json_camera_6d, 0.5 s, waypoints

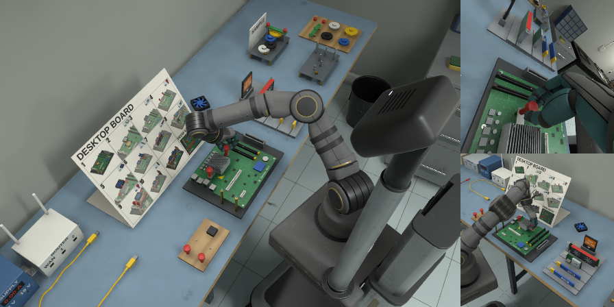R -14 -21 1379, 0 61 79, 85 -42 33, 14, tips 12 26 104, 20 52 106, 5 52 106. Base. Camera 1157, 0 -61 -79
{"arm": {"position": [-0.014, -0.021, 1.379], "rotation": [-0.535, -0.673, 0.511, 0.845, -0.423, 0.327], "gripper": 0.014, "thumb": [0.012, 0.026, 0.104], "index": [0.020, 0.052, 0.106], "middle": [0.005, 0.052, 0.106]}, "base": [0.000, 0.000, 0.000]}

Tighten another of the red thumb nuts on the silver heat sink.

{"arm": {"position": [-0.013, -0.022, 1.379], "rotation": [-0.914, -0.320, 0.248, 0.405, -0.727, 0.554], "gripper": 0.018, "thumb": [0.012, 0.022, 0.105], "index": [0.020, 0.054, 0.106], "middle": [0.004, 0.055, 0.106]}, "base": [0.000, 0.000, 0.000]}
